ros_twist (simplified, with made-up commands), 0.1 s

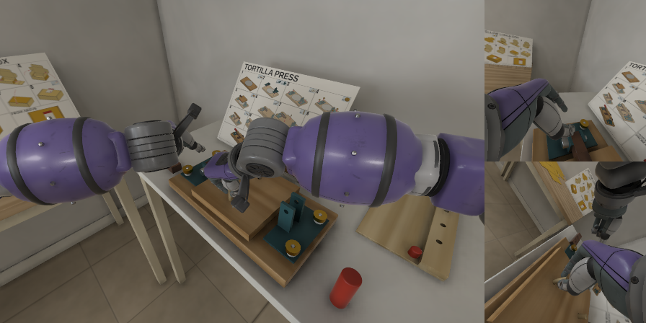R 532 146 86, 34 -8 -94, 30 95 3, 0, tips 15 36 124, 16 56 125, 7 44 65, -11 42 58. L 608 258 152, 66 -27 -70, -48 -87 -12, 17, tips 15 -24 124, 15 -69 126, 6 -44 74, -10 -40 66. Base. Camera 178 22 445, 78 20 -59, 25 -97 0

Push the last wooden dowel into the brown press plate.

right_twist: {linear: {x: 0.000, y: 0.000, z: -0.005}, angular: {x: 0.00, y: 0.00, z: 0.00}}
right_gripper: {position: 0.000}
right_thumb: {thumb_x: 0.000, thumb_y: 0.000, thumb_z: 0.000}
right_index: {index_x: 0.002, index_y: -0.011, index_z: -0.003}
right_middle: {middle_x: 0.000, middle_y: 0.000, middle_z: 0.000}
right_ring: {ring_x: 0.000, ring_y: 0.000, ring_z: 0.009}
left_twist: {linear: {x: 0.000, y: 0.000, z: 0.000}, angular: {x: 0.00, y: 0.00, z: 0.00}}
left_gripper: {position: 0.017}
left_thumb: {thumb_x: 0.000, thumb_y: 0.000, thumb_z: 0.000}
left_index: {index_x: 0.000, index_y: 0.000, index_z: 0.000}
left_middle: {middle_x: 0.000, middle_y: 0.000, middle_z: 0.000}
left_ring: {ring_x: 0.000, ring_y: 0.000, ring_z: 0.000}
cmd_vel: {linear: {x: 0.000, y: 0.000}, angular: {z: 0.00}}
